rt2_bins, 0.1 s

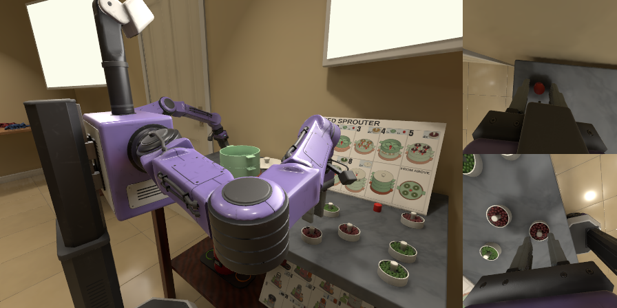R 368 -429 77, 0 0 -100, -100 3 0, 32. L 720 433 26, 38 3 -93, 7 -100 0, 42. Base. Camera -106 -715 396, 58 76 -28, 79 -61 -4

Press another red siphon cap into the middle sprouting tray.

0 128 128 128 128 128 128 167 128 128 127 128 128 128 249 128 128 128
